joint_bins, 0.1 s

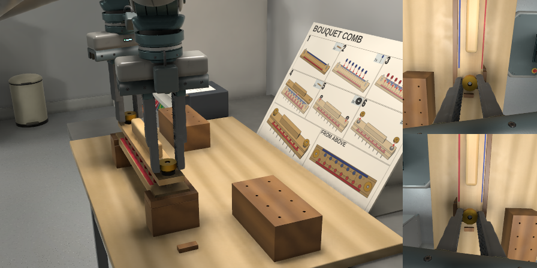R joints 130 44 -125 126 -70 70 167, 477 -231 128, 0 0 -100, 99 -13 0, 27. L joints 104 23 -92 116 -77 88 -167, 482 36 128, 0 0 -100, -99 -17 0, 27. Torso joints 622. Camera 273 -921 441, 33 88 -35, 93 -37 -3

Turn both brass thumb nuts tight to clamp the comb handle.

128 128 128 128 128 128 128 0 128 128 128 128 128 128 128 0 128
